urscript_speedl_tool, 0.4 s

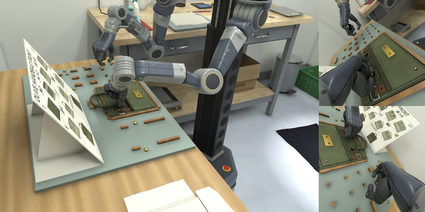R -218 568 1196, 0 100 0, -51 0 -86, 11, tips 17 28 106, 18 66 108, 6 43 74, -10 40 66, -22 39 59. L -128 616 942, 0 100 1, 41 1 -91, 3, tips 13 -34 107, 23 -59 108, 7 -45 70, -10 -42 62, -22 -41 56. Base. Camera 640, 2 55 84, 100 -4 0

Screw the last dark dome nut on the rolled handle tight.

speedl(in_tool([0.000, 0.000, 0.000, 0.00, 0.00, 0.00]), a=5) # right
rq_move(225) # right
set_thumb([0.000, 0.000, 0.000]) # right
set_index([0.000, 0.000, 0.000]) # right
set_middle([0.000, 0.000, 0.000]) # right
set_ring([0.000, 0.000, 0.000]) # right
set_little([0.000, 0.000, 0.000]) # right
speedl(in_tool([0.001, 0.000, 0.000, 0.00, 0.00, 0.00]), a=5) # left
rq_move(255) # left
set_thumb([-0.015, 0.013, 0.005]) # left
set_index([0.014, -0.012, 0.006]) # left
set_middle([0.000, 0.000, 0.000]) # left
set_ring([0.000, 0.000, 0.000]) # left
set_little([0.000, 0.000, 0.000]) # left
set_base([0.000, 0.000, 0.000])
